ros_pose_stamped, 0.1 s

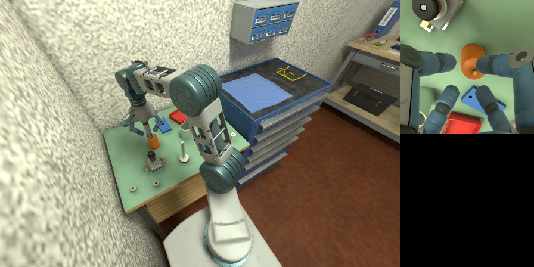R 565 104 991, 1 0 -100, 100 -7 1, 42, tips 0 -32 156, 28 0 155, 0 29 155, -28 0 155. Base. Camera 10 127 1532, 59 -31 -74, -46 -89 0
pose: {position: {x: 0.5646, y: 0.1043, z: 0.9914}, orientation: {x: 0.731, y: 0.683, z: 0.004, w: 0.002}}
gripper: {position: 0.0415}
thumb: {thumb_x: 0.0000, thumb_y: -0.0318, thumb_z: 0.1558}
index: {index_x: 0.0282, index_y: 0.0000, index_z: 0.1552}
middle: {middle_x: 0.0000, middle_y: 0.0287, middle_z: 0.1549}
ring: {ring_x: -0.0285, ring_y: 0.0000, ring_z: 0.1552}
base: {forward: 0.0000, left: 0.0000, turn_left: 0.000}

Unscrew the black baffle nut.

pose: {position: {x: 0.5450, y: 0.1101, z: 0.9973}, orientation: {x: 0.845, y: 0.534, z: 0.002, w: -0.002}}
gripper: {position: 0.0430}
thumb: {thumb_x: 0.0000, thumb_y: -0.0308, thumb_z: 0.1568}
index: {index_x: 0.0302, index_y: 0.0000, index_z: 0.1576}
middle: {middle_x: 0.0000, middle_y: 0.0297, middle_z: 0.1569}
ring: {ring_x: -0.0305, ring_y: 0.0000, ring_z: 0.1576}
